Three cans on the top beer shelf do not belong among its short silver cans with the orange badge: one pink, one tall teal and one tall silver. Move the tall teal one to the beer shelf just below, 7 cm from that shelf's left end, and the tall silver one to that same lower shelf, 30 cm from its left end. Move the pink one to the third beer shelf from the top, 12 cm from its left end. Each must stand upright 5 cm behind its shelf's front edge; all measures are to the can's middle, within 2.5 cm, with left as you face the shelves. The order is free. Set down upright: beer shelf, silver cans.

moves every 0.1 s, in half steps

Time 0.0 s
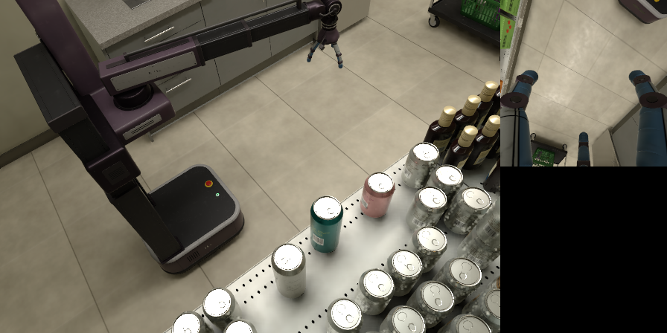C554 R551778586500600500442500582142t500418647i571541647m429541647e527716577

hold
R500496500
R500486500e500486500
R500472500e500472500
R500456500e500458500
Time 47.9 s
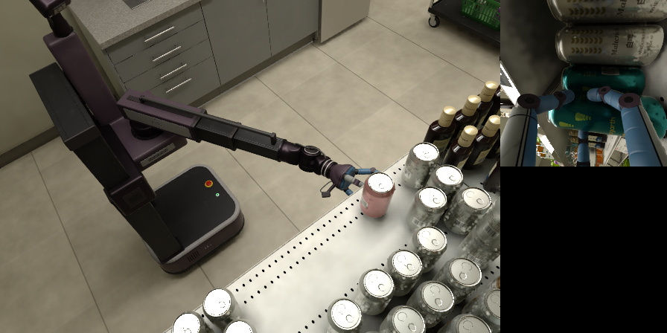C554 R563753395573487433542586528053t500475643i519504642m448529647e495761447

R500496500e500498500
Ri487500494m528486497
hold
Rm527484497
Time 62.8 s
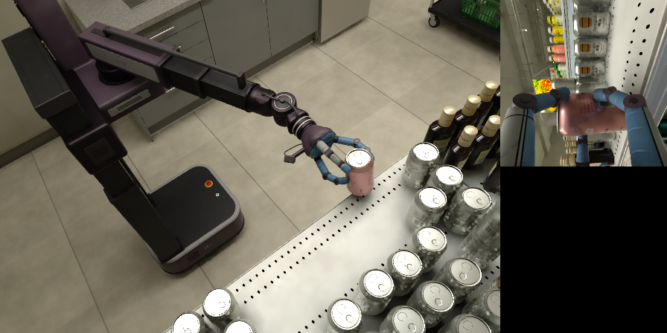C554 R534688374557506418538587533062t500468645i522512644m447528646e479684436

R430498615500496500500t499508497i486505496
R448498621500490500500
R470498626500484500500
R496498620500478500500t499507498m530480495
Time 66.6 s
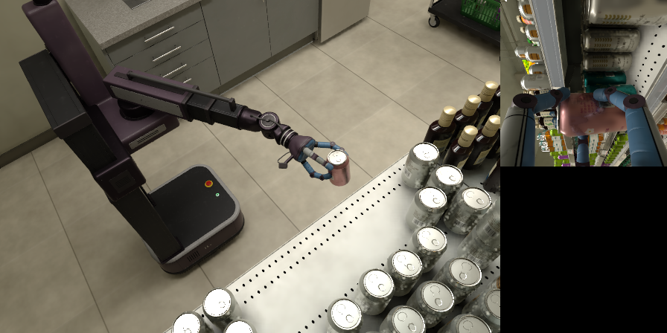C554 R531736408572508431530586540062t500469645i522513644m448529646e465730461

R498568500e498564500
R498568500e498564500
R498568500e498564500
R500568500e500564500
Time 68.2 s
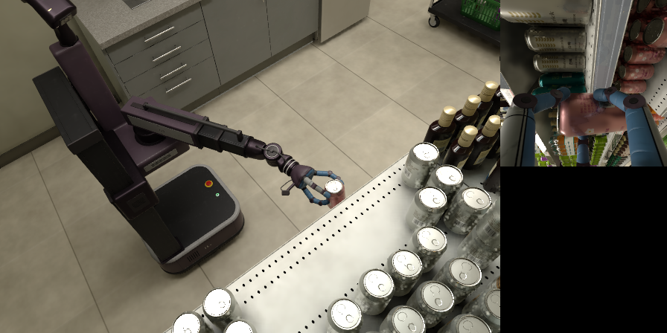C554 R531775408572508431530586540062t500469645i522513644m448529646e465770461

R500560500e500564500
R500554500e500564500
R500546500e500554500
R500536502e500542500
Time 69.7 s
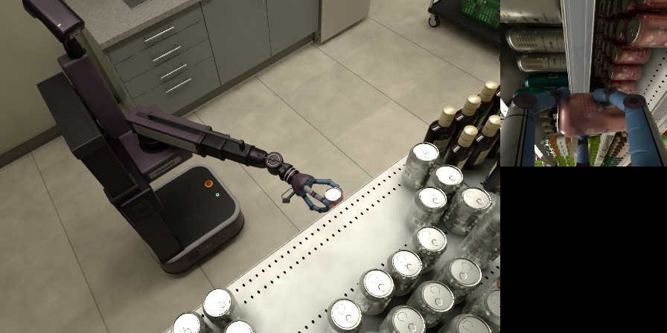C554 R531789408572507431531587540062t500469645i522513644m448529646e465785461

R500560500e500554500
R500568500e500560500
R500570500e500562500
R500570500e500564500
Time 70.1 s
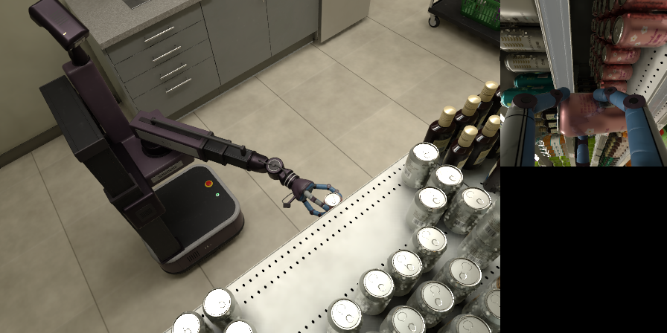C554 R531798408572507431530587540062t500469645i522513644m448529646e465794461

R500570500e500564500
R500568500e500564500
R500566502e498564500
R500568502e498564500
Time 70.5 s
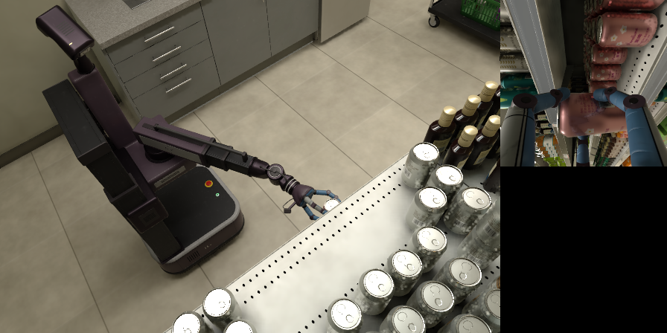C554 R531808407572508431530586540062t500469645i522513644m448529646e465804461

R498566502e498564500
R498568500e498564500
R498562500e498564500
R500552500e500562500
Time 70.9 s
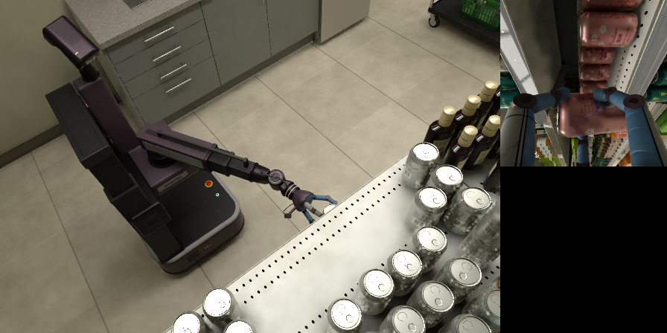C554 R531818408572508431530586540062t500469645i522513644m448529646e465814461

R500536500e500544500
Re500524500
hold
hold
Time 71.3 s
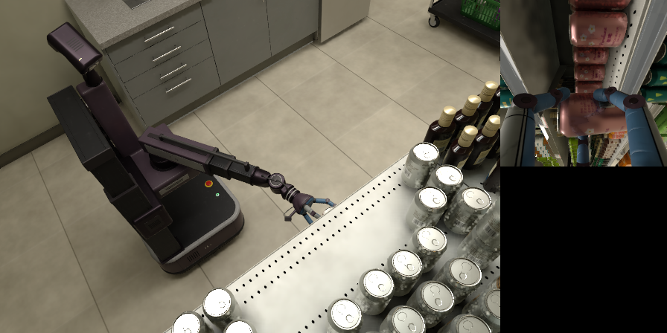C554 R531823408572506431531587540062t500469645i522513644m448529646e465819461

hold
R510498490
R522498478
R543498461
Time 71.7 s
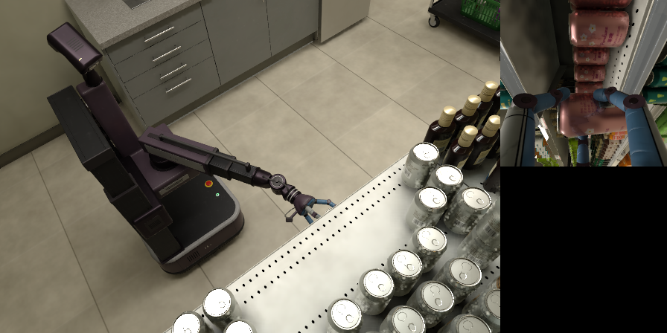C554 R533823406572506431531587540062t500469645i522513644m448529646e466819460

R557498447
R567498439500500498500
R569498435
R565498437
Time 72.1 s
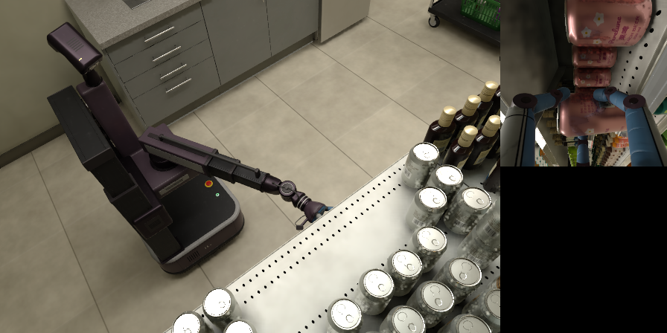C554 R543823397572506431531586540062t500469645i522513644m448529646e475819452

R561500441
R553502449500500500500
R547506457502500502500
R534512469504500504500
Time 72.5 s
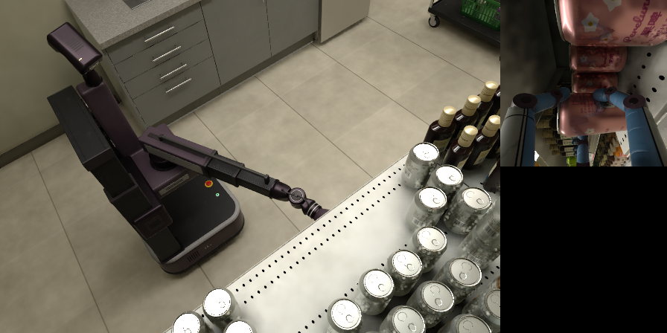C554 R551823389572507431530586540062t500469645i522513644m448529646e484819444

R522514478506500504500
R512516488506500506500
R508516492506500506500
R506514496
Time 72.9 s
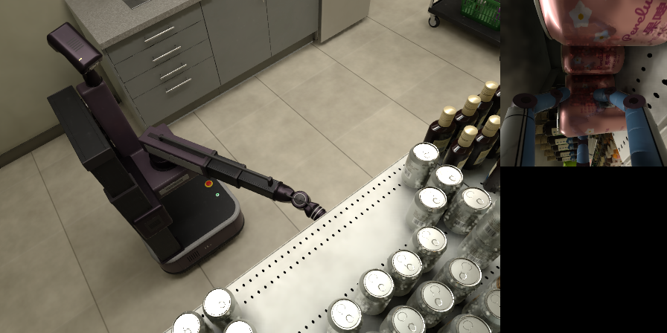C554 R553826386571511431528586543062t500469645i522513644m448529646e487819441

R504512496504500504500
R502508498
hold
R500504500502500500500
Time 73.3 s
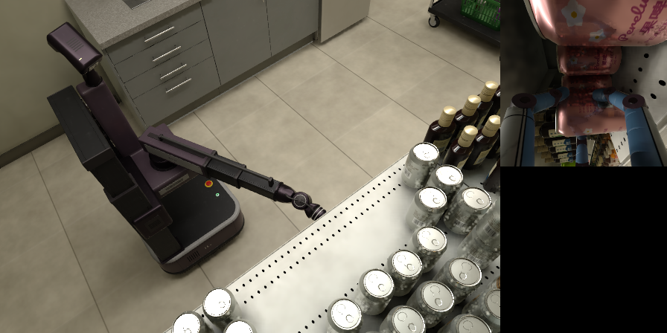C554 R554827386571513431526586544062t500467645i522511644m447527646e488819441

Rt499507498m532484495
hold
hold
R500500500
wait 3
Rt499506498i489504497m527487496
Rt500503499i496501499m512494500
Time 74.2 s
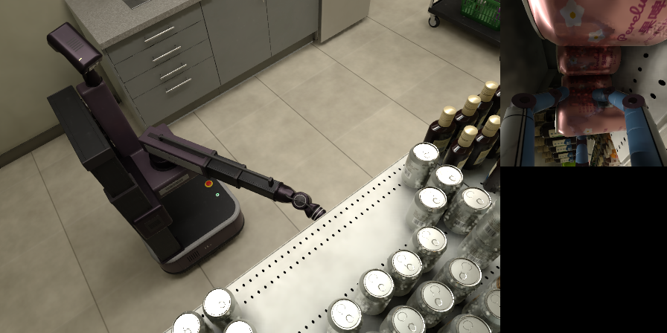C554 R554827386571513431527586544063t500467645i522511644m447527646e488819441

Rt500499500i500501500m499500500
Rt500499500i501501500m499500500
R500500500t500498500i502502500m499500500
Rt500498500i502502500m499500500
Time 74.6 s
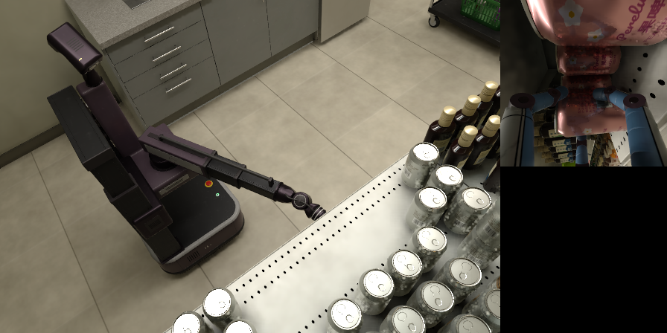C554 R554827386571513431527586544067t500465645i524511644m444528646e488819441

Rt500495500i505504500m498502500
Rt500486501i515510502m494506501
Rt500480501i524515502m489510500
Rt500479501i525516502m485513499
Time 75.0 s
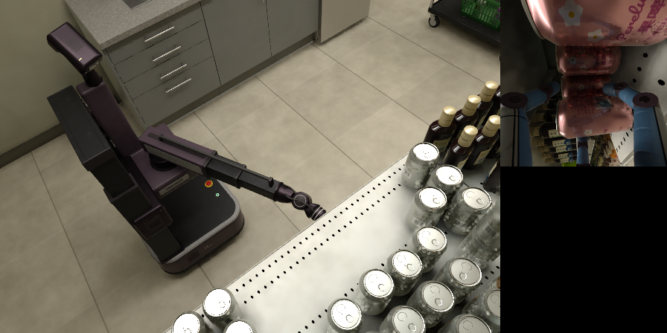C554 R554827386571513431527586544101t500448646i541523647m434537646e488819441

Rt500480501i522514501m490508500
Rt500484501i516510500m497502501
Rt500490500
Ri505503499m502498501
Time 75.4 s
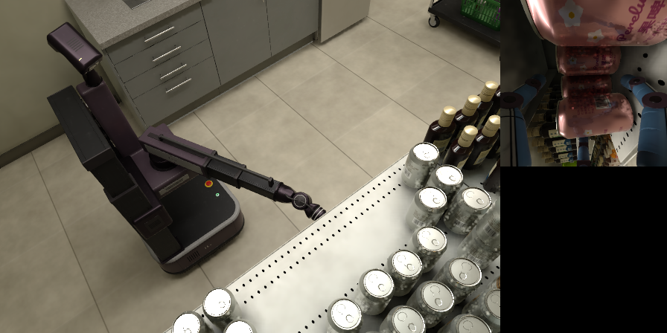C554 R554827386571513431527586544134t500429647i560535647m428542646e488819441

hold
R492500510
R480502520m501500500
R459502539m502499500
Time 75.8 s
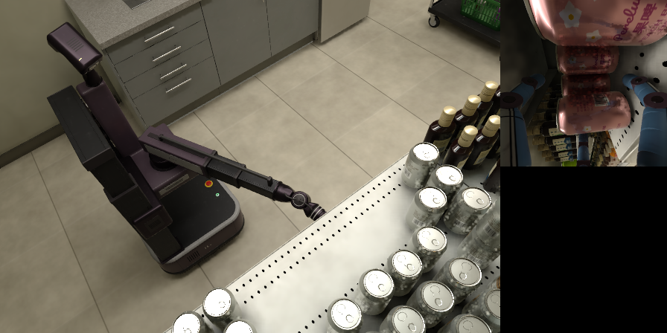C554 R552827388571514431526586544134t500428647i562536646m429541647e487819441

R441500555m503499500
R427500569m503498500
R417500577m504498500
R413500581m504498500
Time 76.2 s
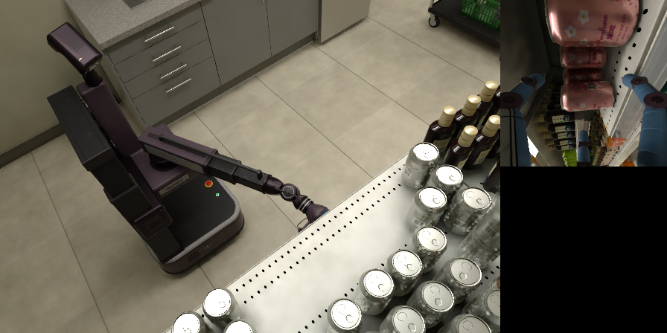C554 R541827398571514431526586544131t500428647i562536646m434538647e477819450

R415500581m504498500
R427500569m503498499
R443500553
R463500535
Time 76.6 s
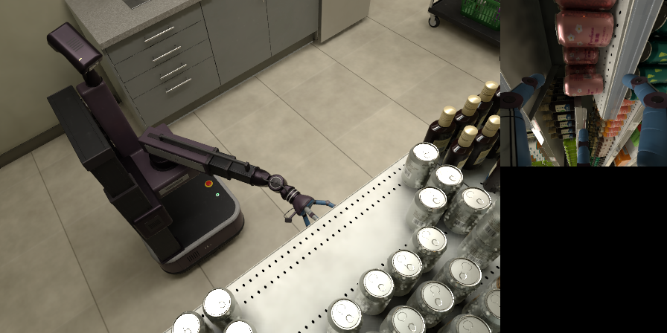C554 R530827408571513431527586544127t500428647i562536646m438536646e465819461

R480500522
R490500510
hold
hold
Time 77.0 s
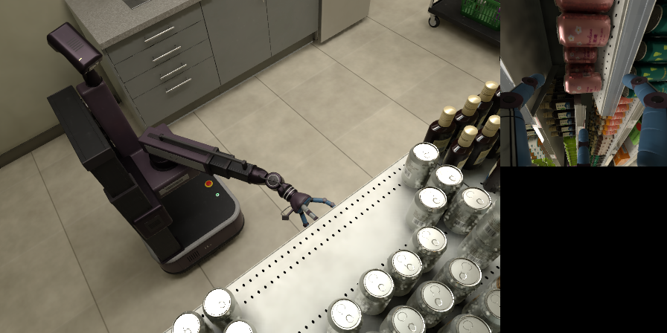C554 R529827410571513431526586544128t500428647i562536646m438536646e462819463

hold
hold
hold
hold
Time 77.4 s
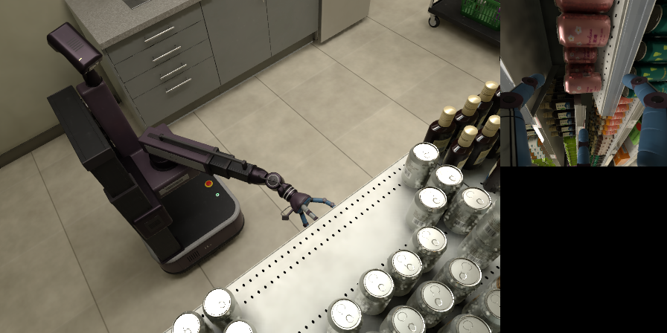C554 R528827410571514431526586544128t500428647i562536646m438536646e462819463

hold
hold
hold
hold
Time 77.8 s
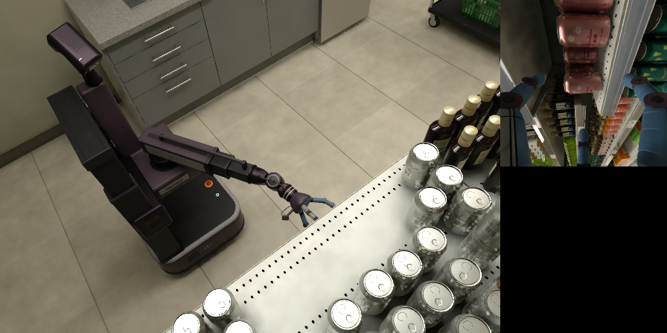C554 R528827410571514431526586544128t500428647i562536646m438536646e462819463

done
